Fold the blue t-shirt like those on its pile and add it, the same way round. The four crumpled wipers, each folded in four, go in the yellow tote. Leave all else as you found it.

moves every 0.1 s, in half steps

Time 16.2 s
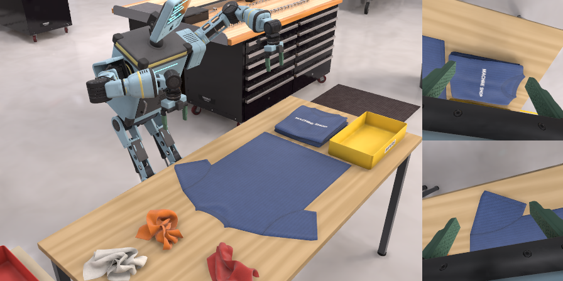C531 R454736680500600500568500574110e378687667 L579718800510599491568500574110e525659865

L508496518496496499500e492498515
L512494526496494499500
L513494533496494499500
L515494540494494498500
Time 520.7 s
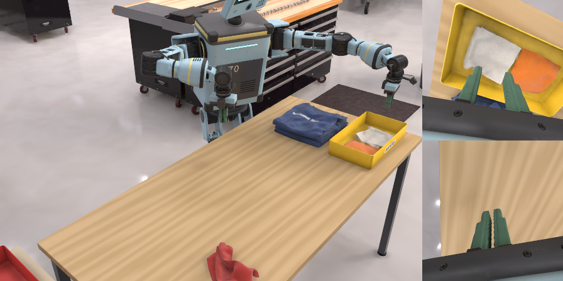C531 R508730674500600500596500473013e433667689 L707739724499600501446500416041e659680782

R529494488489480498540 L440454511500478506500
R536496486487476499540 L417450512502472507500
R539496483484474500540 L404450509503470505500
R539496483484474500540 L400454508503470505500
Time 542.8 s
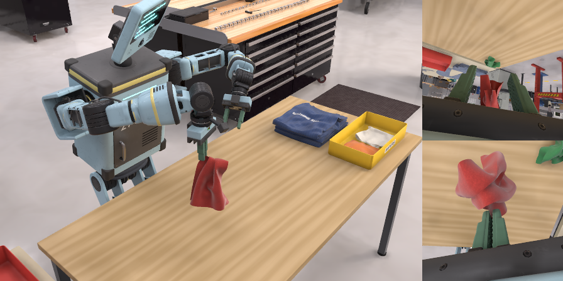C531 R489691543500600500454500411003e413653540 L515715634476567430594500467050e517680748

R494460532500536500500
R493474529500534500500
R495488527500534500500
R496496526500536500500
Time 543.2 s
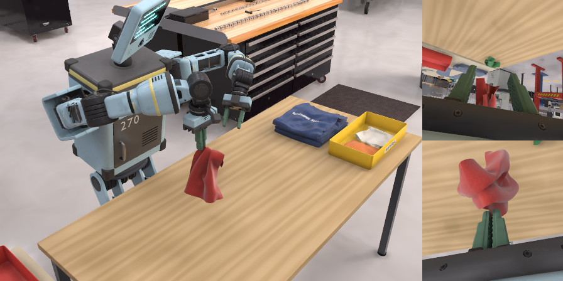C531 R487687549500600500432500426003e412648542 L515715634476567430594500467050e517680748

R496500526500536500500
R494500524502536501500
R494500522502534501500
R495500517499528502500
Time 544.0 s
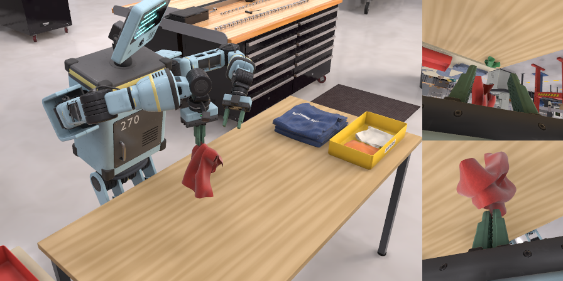C531 R486687555499600500412500452003e412646543 L515715634476567430594500467050e517680748

hold
hold
hold
hold
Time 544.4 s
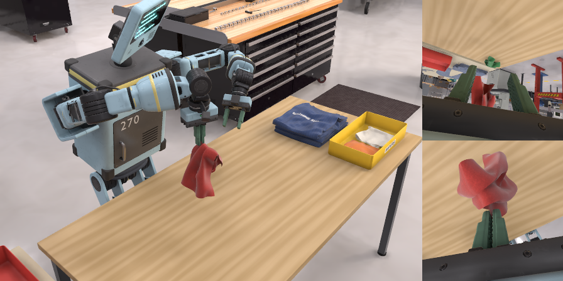C531 R486687555499600500412500452003e412646543 L515715634476567430594500467050e517680748

hold
hold
hold
hold
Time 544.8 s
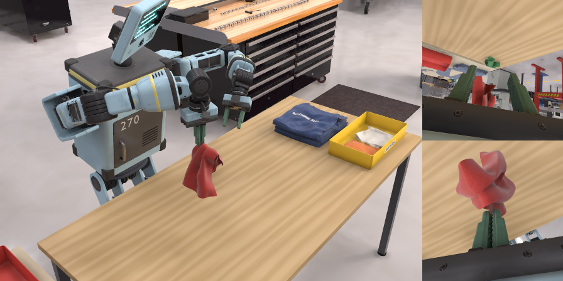C531 R486687555499600500412500452003e412646543 L515715634476567430594500467050e517680748

hold
hold
hold
hold
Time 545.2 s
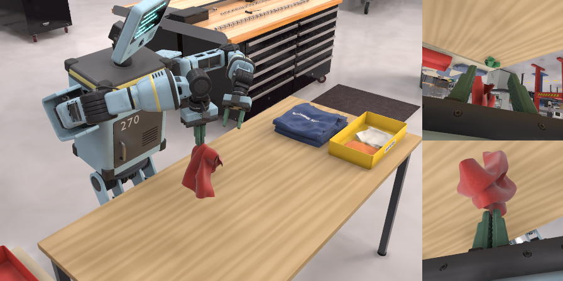C531 R486687555499600500412500452003e412646543 L515715634476567430594500467050e517680748

hold
hold
hold
hold
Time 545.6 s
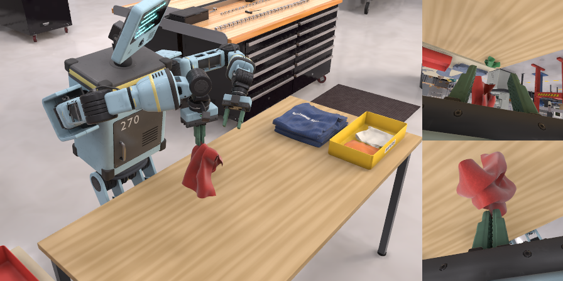C531 R486687555499600500412500452003e412646543 L515715634476567430594500467050e517680748

hold
hold
hold
hold
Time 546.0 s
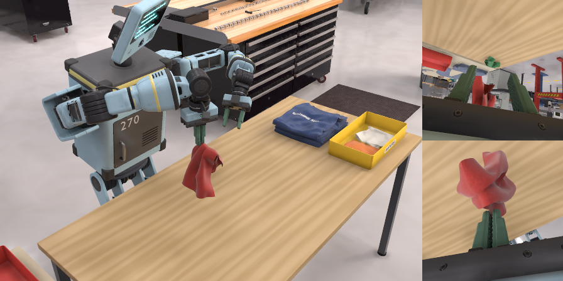C531 R486687555499600500412500452003e412646543 L515715634476567430594500467050e517680748

hold
hold
hold
hold
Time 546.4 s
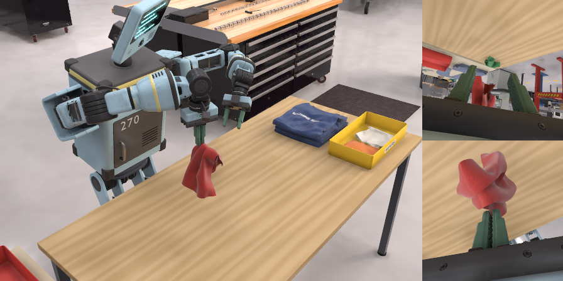C531 R486687555499600500412500452003e412646543 L515715634476567430594500467050e517680748

hold
hold
hold
hold
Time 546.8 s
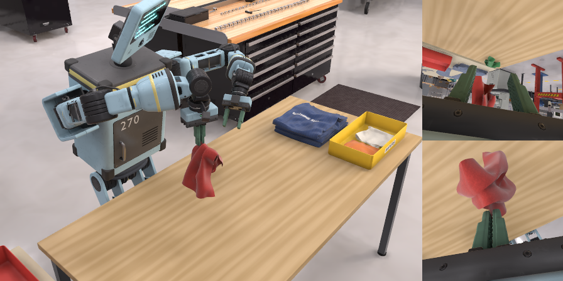C531 R486687555499600500412500452003e412646543 L515715634476567430594500467050e517680748

hold
hold
hold
hold
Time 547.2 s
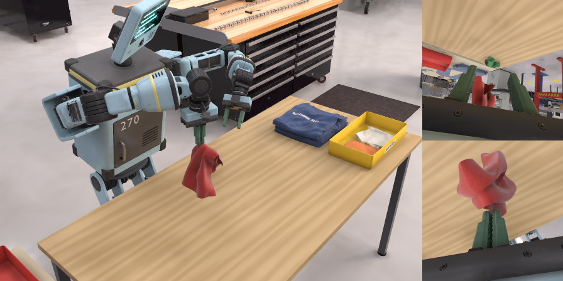C531 R486687555499600500412500452003e412646543 L515715634476567430594500467050e517680748

hold
hold
hold
hold
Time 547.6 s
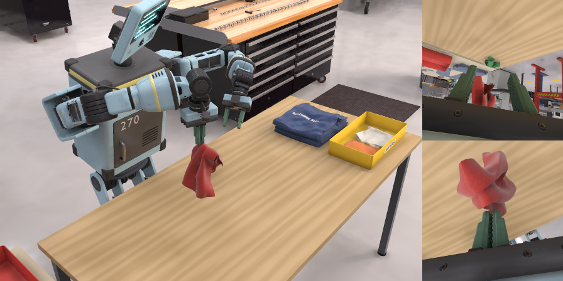C531 R486687555499600500412500452003e412646543 L515715634476567430594500467050e517680748

hold
hold
hold
hold
hold
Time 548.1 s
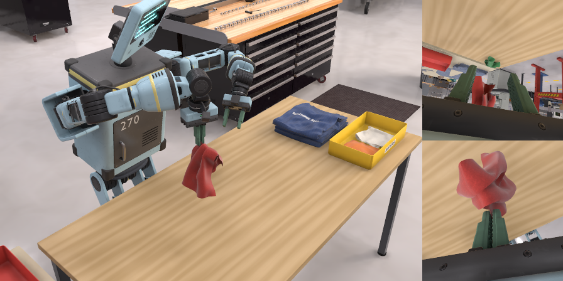C531 R486687555499600500412500452003e412646543 L515715634476567430594500467050e517680748

hold
hold
hold
hold
hold
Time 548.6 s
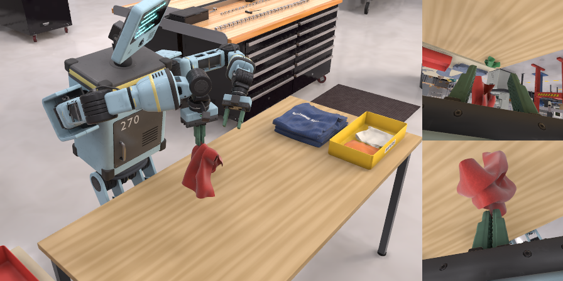C531 R486687555499600500412500452003e412646543 L515715634476567430594500467050e517680748

R500500500500494500500 L501500496499500502490
R500500500500486500500 L501502490497502500500
R500500500500478500500 L503504484496502502500
R498500499500472500500 L504504480495502503500
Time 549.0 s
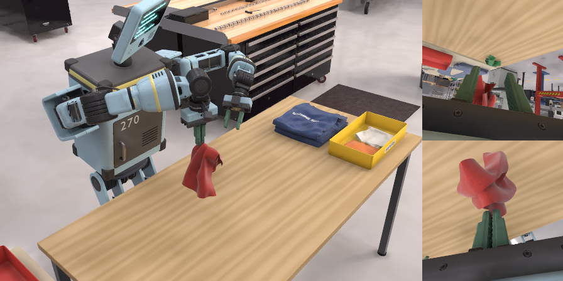C531 R486687555499600500417500444003e412646543 L515715632474566429594500466040e518680746

R498500499500470500500 L504504480493502502500
R500500500500470500500 L503504479493502502500
R502500501501470498500 L503502479495502503500
R502500501501470498500 L504502480495502503500
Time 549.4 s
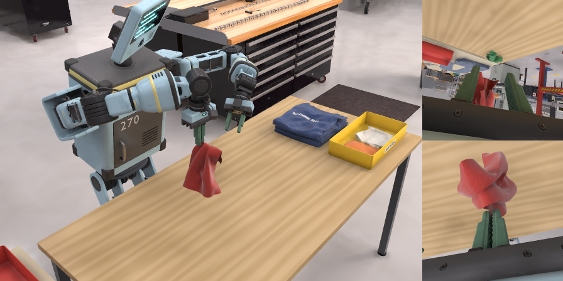C531 R486686555500600500432500427003e412647542 L516716627472562426593500464040e520680743

R500500500500470500500 L504504480493502502500
R498500499500468500500 L503504479492502503500
R500500500500468500500 L503504479492502503500
R500500500500470500500 L504502480493502502500
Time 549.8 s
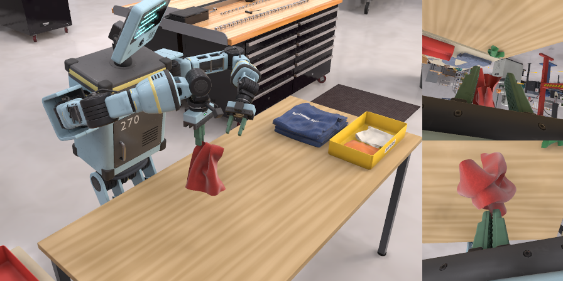C531 R486687555500600500451500413003e412648542 L517717623469557424593500463040e522681740

R500500500500470500500 L504502480493502502500
R500500500500470500500 L504502480495502503500
R500500500500468500500 L503504479495502503500
R500500500501468498500 L503504479493502502500
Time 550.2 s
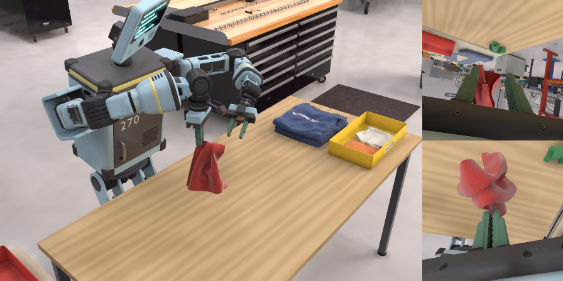C531 R486687555500600500472499404003e413649542 L517717618467553422592500461040e524683736

R500500500501470498500 L504504480493502502500
R500500500500470500500 L504504480495504503500
R499500502500470500500 L503502479495504503500
R500500500500470500500 L503504479493502502500
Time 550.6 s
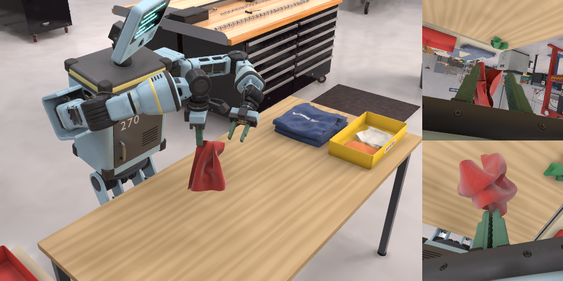C531 R486687555500600500495500400003e413650541 L518718614464549420591500459040e525684732

R498500499500468500500 L504504480492502503500
R500500500500468500500 L504504480492502503500
R500500500500470500500 L503502479493502502500
R500500500500472500500e499496502 L504502480495502503500
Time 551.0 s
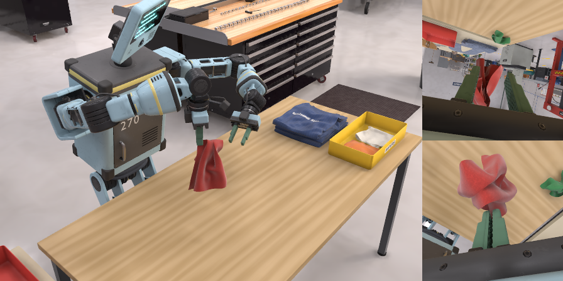C531 R486687555500600499518499402003e413651541 L519719609462543418591500458040e527687729

R500500500500476500500 L503502484496502502500
R500498500500482500500 L502502489496500502500
hold
hold
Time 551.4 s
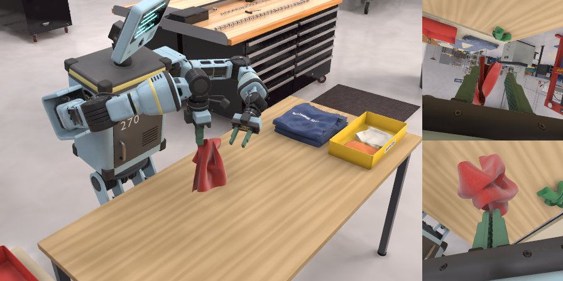C531 R486687555500600499531499405003e413651541 L519719607461541417590500457040e527689726

L500500500
R500500500500498500500
hold
hold
